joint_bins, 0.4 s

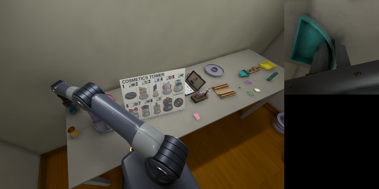R joints -34 81 27 0 72 85, 612 374 25, 0 0 -100, -77 -63 0, 15. Torso joints 521. Base. Camera 11 125 760, 57 -25 -78, -39 -92 0

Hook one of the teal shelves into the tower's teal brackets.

128 128 127 128 129 128 0 128 128 128 128
